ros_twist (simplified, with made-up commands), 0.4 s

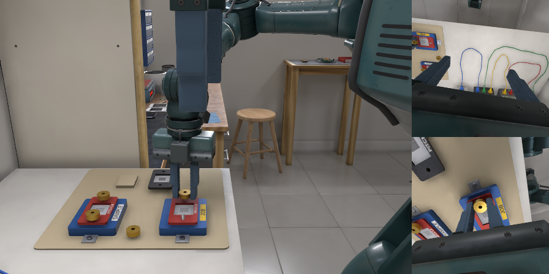R 428 -79 41, 1 1 -100, -100 4 -1, 24. L 349 228 314, 0 0 -100, 0 100 0, 110. Base. Camera 302 564 376, 12 -94 -32, -99 -13 0

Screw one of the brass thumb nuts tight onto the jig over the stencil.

right_twist: {linear: {x: 0.000, y: 0.000, z: 0.000}, angular: {x: 0.00, y: 0.00, z: 0.47}}
right_gripper: {position: 0.039}
left_twist: {linear: {x: 0.000, y: 0.000, z: 0.000}, angular: {x: 0.00, y: 0.00, z: 0.00}}
left_gripper: {position: 0.110}
cmd_vel: {linear: {x: 0.000, y: 0.000}, angular: {z: 0.000}}
